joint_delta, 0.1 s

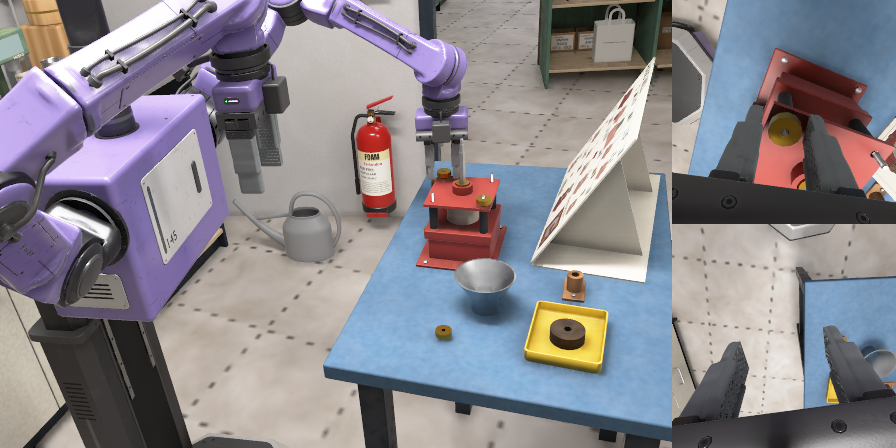R joints 154 45 71 110 95 128 -163, 340 -152 368, 0 0 -100, 0 100 0, 66. L joints 146 38 23 97 -26 -79 -40, 521 306 141, 0 0 -100, 100 6 0, 36. Torso joints 669. Base. Camera 634 -855 710, -24 83 -50, 97 22 -11

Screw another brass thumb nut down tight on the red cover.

L528432429497571551775500 B500500500
